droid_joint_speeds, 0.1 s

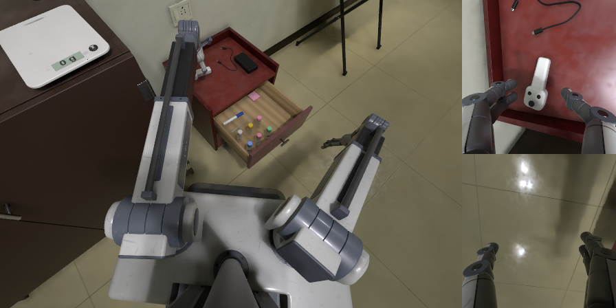R joints 37 73 98 0 -73 -94, 446 -468 85, 0 1 -100, 55 84 1, 126, tips 0 -75 146, 12 74 147, -12 74 147. L joints 4 90 206 -2 -65 34, 777 223 258, 42 6 -91, -71 -60 -37, 68, tips 0 43 146, 12 -42 147, -12 -42 147. Torso joints 189. Camera 21 5 918, 41 4 -91, 9 -100 0

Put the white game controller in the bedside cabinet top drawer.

[0.01, -0.08, 0.012, 0.00, 0.08, -0.01, 0.00, 0.000, 0.000, 0.000, 0.000, 0.000, 0.000, 0.000, 0.000, 0.000, 0.00, 0.00, -0.001, 0.00, 0.00, 0.00, 0.46, 0.000, 0.000, 0.000, 0.000, 0.000, 0.000, 0.000, 0.000, 0.000, 0.002]
